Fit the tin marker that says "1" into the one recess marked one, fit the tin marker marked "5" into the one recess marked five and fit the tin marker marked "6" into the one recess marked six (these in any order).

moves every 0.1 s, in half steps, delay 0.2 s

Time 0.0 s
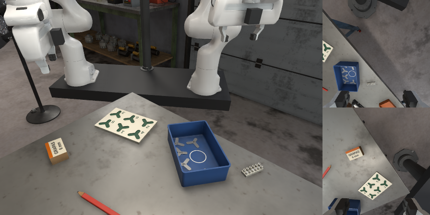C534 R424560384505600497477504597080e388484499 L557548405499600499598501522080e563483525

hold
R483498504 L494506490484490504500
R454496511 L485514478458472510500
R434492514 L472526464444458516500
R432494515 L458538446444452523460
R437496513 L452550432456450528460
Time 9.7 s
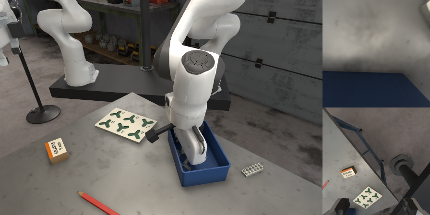C534 R394557391505600497477504597080e382481510 L515614363494598516467483593028e559501447

hold
hold
hold
L499504504
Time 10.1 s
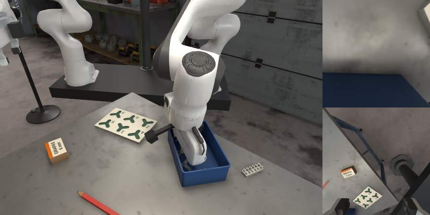C534 R395557391505600497477504597080e382481510 L514614363493598518467481592028e559501447

L499498504
L499488502
L505474495496508499500
L512462487492516498500
L517462484488522497500
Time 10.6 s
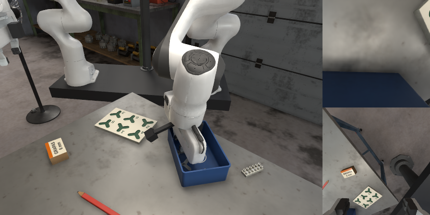C534 R395557391505600497477504597080e382481510 L514611363494598517469482593028e559500449

L520470480488522497500
L513484489493514496500
hold
hold
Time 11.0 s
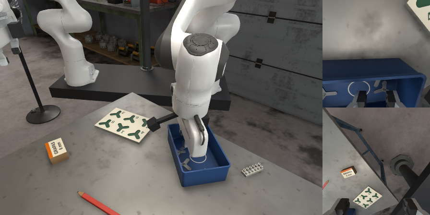C534 R394557391505600497477504597080e382481510 L518605360498599510483490598028e559497452

hold
L502508507502494501503
L504516516502488501500
L506520518502486501500
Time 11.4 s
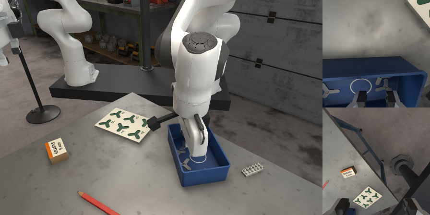C534 R394557391505600497477504597080e382481510 L518605361498599511481489598028e559497452

L506518518502486501500
L505522514502488501500
L503526511500490500500
L500526506
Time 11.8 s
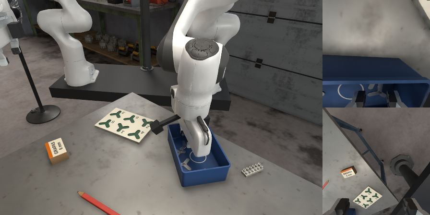C534 R394557391505600497477504597080e382481510 L519610364497599512471488595031e559497452

L499518502
L500516500
L500514500
L500514500
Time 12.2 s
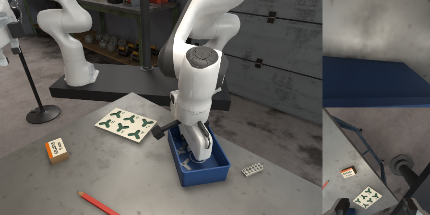C534 R395557391505600497477504597080e382481510 L519615365497599512469488594031e559498450

L500518500498500499500
L500520500
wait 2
L500520500498502499500
L498520501499504498500
L498520501499506498500
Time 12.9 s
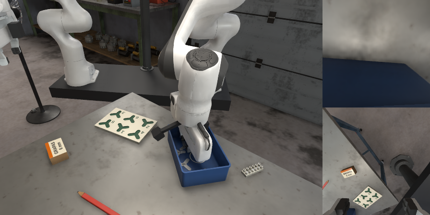C534 R394557391505600497477504597080e382481510 L519615365496599512469488594031e559498450

L498520501498508499500
L498520501498508499500
L498520501498506499500
L499520502498504499500
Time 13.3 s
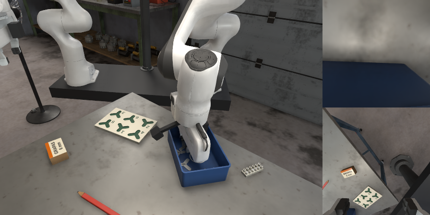C534 R394557391505600497477504597080e382481510 L519615365497599512474487596031e559499450

hold
hold
hold
hold
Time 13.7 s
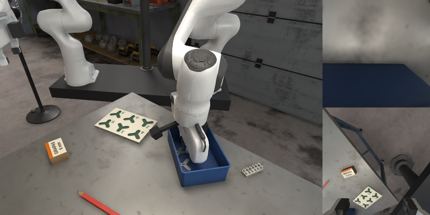C534 R394557391505600497477504597080e382481510 L518615365497599512476487596031e559499449

hold
L499520504501502498500
hold
L499520504498504499500
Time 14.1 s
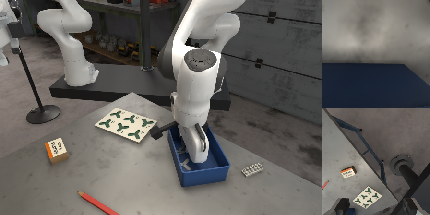C534 R394557391505600497477504597080e382481510 L518615365497599513476487596031e559499449

L499518502494504498500
L499516502492504498500
L498516499490504497500
L498516499488504497500
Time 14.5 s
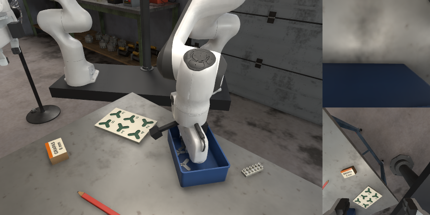C534 R394557391505600497477504597080e382481510 L518615364497599511477489597031e559498450

L498516499488504499486
L498516501490504497500
L499518504494504498475
L499518504
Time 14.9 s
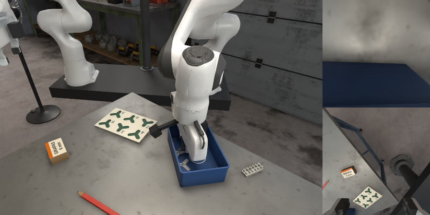C534 R394557391505600497477504597080e382481510 L518614364498600506478494597031e559498451

hold
hold
hold
L501520504499502498500
L500520506502500499500
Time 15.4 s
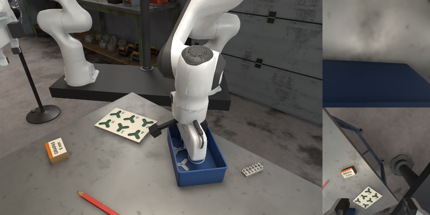C534 R395557391505600497477504597080e382481510 L518614364498600506479494598002e559498451

L500520506502496501500
L503516505500490500500
L505504503499490498500
L503488503499494498515
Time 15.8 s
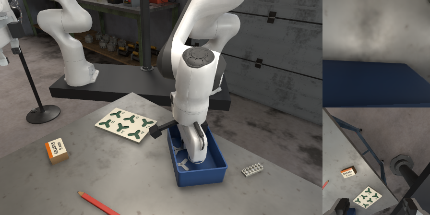C534 R394557391505600497477504597080e382481510 L518615364497600509476490597002e559498450

L497472497498504499500
L491458487498514501500
L488460482500522500500
L490466481502522501500e507504496
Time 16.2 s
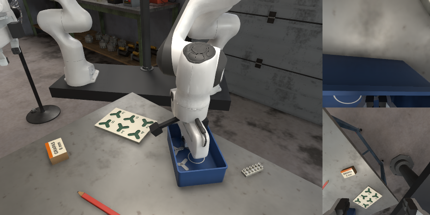C534 R394557391505600497477504597080e382481510 L518609363498600509479491597017e558496452

L493482488502514501500
L499496496
hold
hold
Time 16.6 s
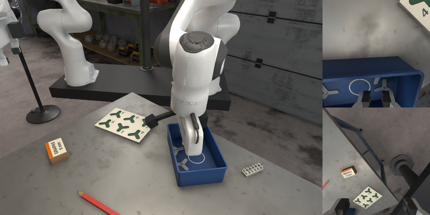C534 R395557391505600497477504597080e382481510 L516605361499599510490490599017e559497452

L499516502502488501500
L498532501506478502500
L496538501506482502500
L498528499502490501500
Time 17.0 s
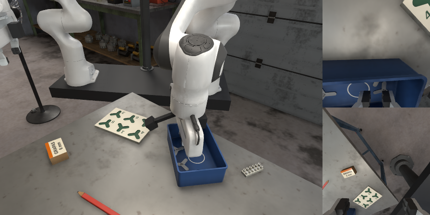C534 R394557391505600497478504597080e382481510 L516608361498599512481488597017e559499450

L498518501
L500514500
hold
hold
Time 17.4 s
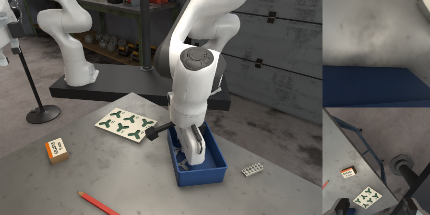C534 R395557391505600497477504597080e382481510 L516613361497599513477486596017e559501447

hold
hold
L502504501
L502508501
